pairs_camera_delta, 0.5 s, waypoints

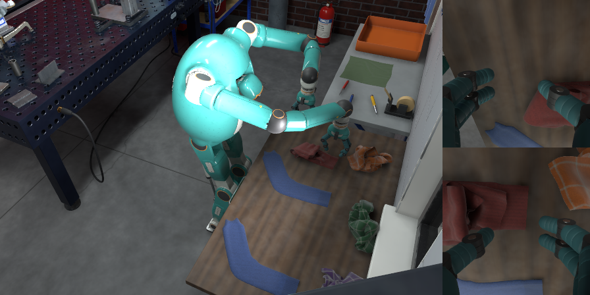R 500 12 1688, 5 71 70, 88 30 -37, 50, tips 0 -34 145, 12 33 146, -12 34 146. L 392 -145 1812, 4 71 70, 77 43 -48, 49, tips 0 34 145, 12 -33 147, -12 -32 147. Base. Camera 2078, -4 -71 -70

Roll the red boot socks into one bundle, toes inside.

R: position x=+3 y=+13 z=+15 rotation rx=+0.0 ry=+0.8 rz=+0.8 grip=-13 thumb thumb_x=+0 thumb_y=+9 thumb_z=-1 index index_x=+0 index_y=-7 index_z=+0 middle middle_x=+0 middle_y=-8 middle_z=-1 | L: grip=+1 thumb thumb_x=+0 thumb_y=+0 thumb_z=+0 index index_x=+0 index_y=+0 index_z=+0 middle middle_x=+0 middle_y=+0 middle_z=+0
